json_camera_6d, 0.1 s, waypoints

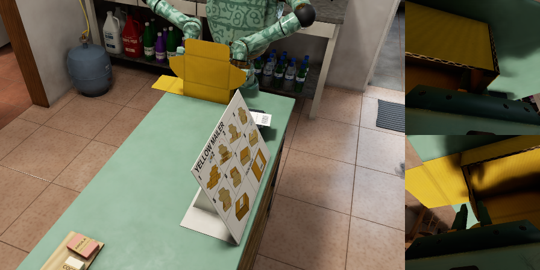R -72 -277 1665, -13 94 33, 94 22 -25, 25. L 138 -186 1640, -17 95 27, 94 24 -25, 9. Base. Camera 950, 1 -76 -65
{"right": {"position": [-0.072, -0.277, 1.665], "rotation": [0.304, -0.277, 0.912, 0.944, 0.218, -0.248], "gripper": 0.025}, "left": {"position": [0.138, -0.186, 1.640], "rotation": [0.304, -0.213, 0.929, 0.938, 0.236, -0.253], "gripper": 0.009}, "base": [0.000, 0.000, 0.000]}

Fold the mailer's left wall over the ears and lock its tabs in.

{"right": {"position": [-0.078, -0.300, 1.655], "rotation": [0.308, -0.320, 0.896, 0.943, 0.225, -0.244], "gripper": 0.029}, "left": {"position": [0.138, -0.185, 1.640], "rotation": [0.308, -0.204, 0.929, 0.935, 0.244, -0.257], "gripper": 0.000}, "base": [0.000, 0.000, 0.000]}
